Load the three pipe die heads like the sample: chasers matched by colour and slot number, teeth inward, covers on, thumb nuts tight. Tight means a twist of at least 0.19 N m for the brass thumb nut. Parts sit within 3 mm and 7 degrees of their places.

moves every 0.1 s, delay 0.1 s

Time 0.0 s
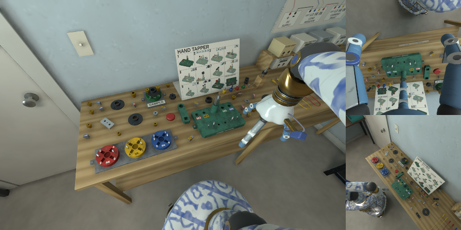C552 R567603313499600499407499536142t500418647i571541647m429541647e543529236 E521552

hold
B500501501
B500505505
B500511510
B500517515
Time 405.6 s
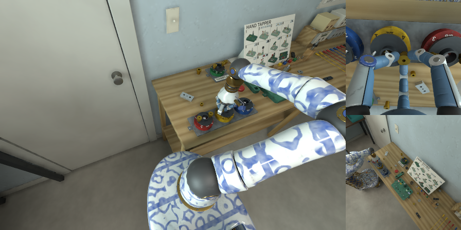C555 R559648361500600500400500507018t500483645i517508645m486509645e589564288 E478555

R500500498500556501500t500518490i472487482m525484482e482479500
R500499498500556501500i473487482m524485483
R500499498500557501500t500517491i474487483e480480501
R499500498501557500500
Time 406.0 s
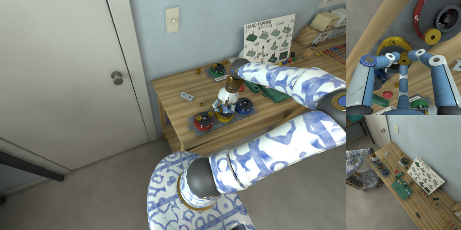C555 R559648360500600500447500585018t500485644i516509645m485509645e582555288 E478555

R499500498501556500500e478481503
R499499498500556501500t500516491i475488484m523485484
R499499499500556501500
R499499499501557500500e476485505
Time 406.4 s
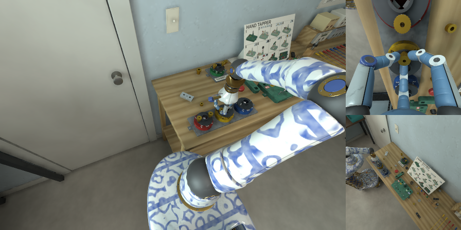C555 R559648360500600500527500596018t500485644i516509645m486510645e572547289 E478555

R498500499501557500500t500515492m522485485
R498500499501556501500
R498499500500556501500e480490506
R499499500500556501500
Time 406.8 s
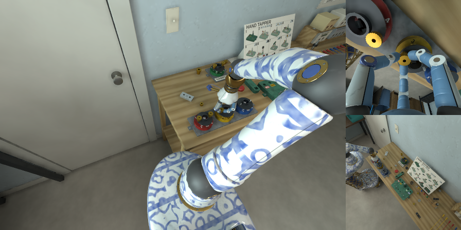C555 R559648360500600500584500554018t500485644i516509645m486509645e562541292 E478555

R499500500501556500500
R498500500501557500500e483493505
R499499500500557501500
R499500500500556501500i475489484m521485485
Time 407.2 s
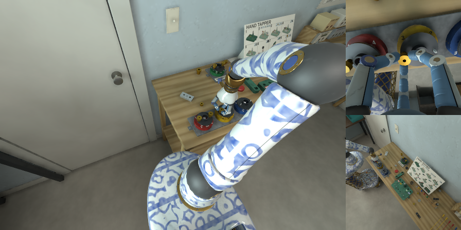C555 R559648360500600500596500473018t500485644i517509645m486509645e555538294 E478555

R499500501500556500500t500515492i474490484e486497505
R499500501501556500500
R500500500501557500500
R500499500500544500500
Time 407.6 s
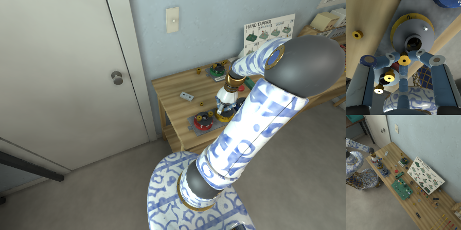C555 R559648361500600501536500407018t500484645i516509645m486509645e549536296 E478555

R499499500500522500500
hold
hold
Rt500511494i480492489m516489490
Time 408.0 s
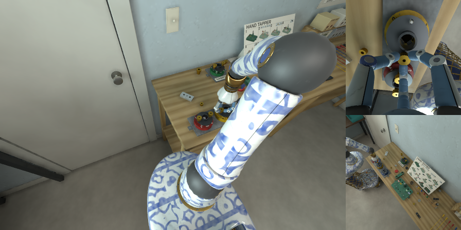C555 R559648361500600500506500400018t500484645i516509645m486509645e546535297 E478555

R499499500500498500500t500504498i493497497m506496497
R499498500500496500500t500499500i501500500m499500500
R499498500500494500500t500499500i501501500m499501500
R499498500499488500500t500499500i501501500m499501500
R499499500499480500500t500498500i501501500m498501500
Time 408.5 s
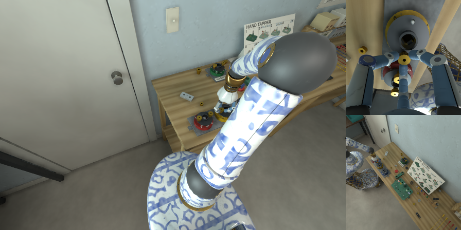C555 R559648361500600501511501401022t500482645i519510646m484509645e546535297 E478555

R500500499500465500500t500497500i502501499m497502500e508501497
R500500499500450500500m498501500
R500500499499444500500
R499500499499442499500t500497501i501501501m498501501e513504495
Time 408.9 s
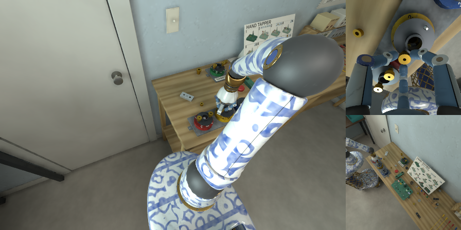C555 R559648361500600500548500412027t500480645i520511646m482511645e548536296 E478555

R500500499500442500500t500497501i501501501m497502501
R501500499500443500500t500497501m497502501
R501500499499443500500t500498501e517505494
R500500499499442499500i501500500m498501500
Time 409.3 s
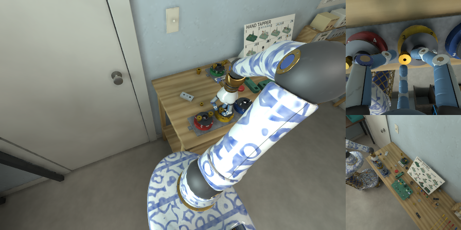C555 R559648360500600500599500489032t500476646i521513646m480512646e554537294 E478555

R501500499500442500500t500499500e520508493
R501500499499443500500t500499500m499500500
R501500499499443500500e523512494
R501500500500442500500
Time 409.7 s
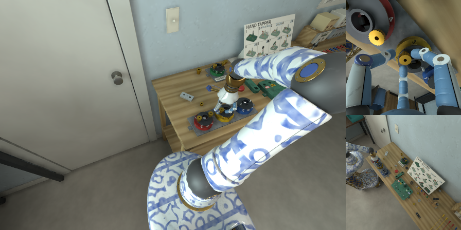C555 R559648360500600500580500559035t500475647i522512646m478513646e562540291 E478555

R501500500500442500500e525515494
R501500500499443499500
R501500501499443499500e525519496
R501500501499443499500
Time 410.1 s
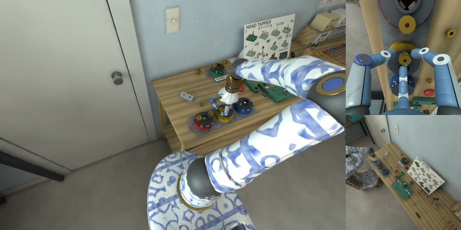C555 R559648360500600500497500600035t500474647i522513646m478513646e572546289 E478555

R501500501500443500500e524521497
R500500501500443500500
R500500501499442499500e522523500
R500501501499442499500
